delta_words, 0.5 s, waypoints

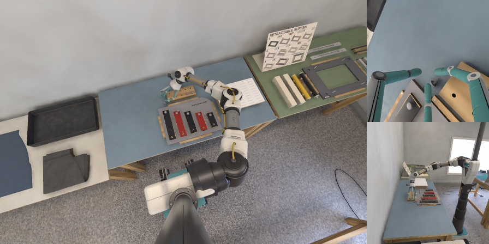R -156 1081 618, -61 77 -19, 74 64 23, 31, tips 0 -22 200, 19 11 199, -19 11 199. Base. Camera 1139, 0 93 36, 100 0 0

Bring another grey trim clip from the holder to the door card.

R right 80 down 1 away 67 tipaway 11 tipright 36i500500500m500500500 B500500500
